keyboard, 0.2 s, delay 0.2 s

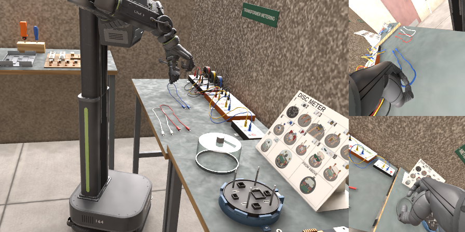R 64 379 1297, 0 100 0, 100 0 1, 12, tips 14 22 91, 14 57 92, 5 37 62, -8 34 55, -18 33 50. L 37 691 2075, -3 100 -1, -25 1 97, 0, tips 15 -31 90, 16 -43 91, 6 -38 53, -9 -36 47, -18 -35 42. Base. Camera 731, 3 40 91, 100 -8 0

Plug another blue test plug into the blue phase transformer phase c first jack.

R> x1 L> a1 f5 w3
